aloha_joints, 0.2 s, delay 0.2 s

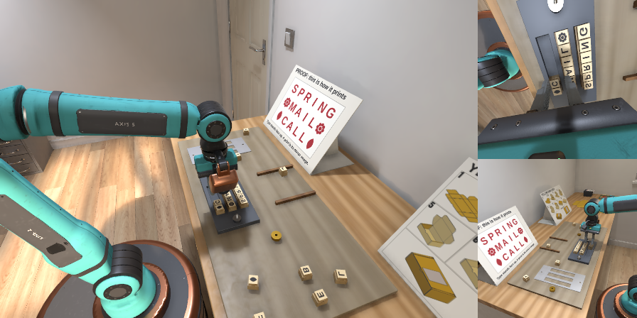R joints -12 -24 127 0 77 89, 402 73 899, 0 0 -100, 97 22 0, 29. Camera 424 -503 1419, 6 81 -58, 100 -9 -2
[-0.212, -0.411, 2.211, -0.002, 1.340, 1.557, 0.26]

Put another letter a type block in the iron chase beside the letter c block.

[-0.454, -0.285, 2.116, 0.003, 1.310, 1.859, 0.26]
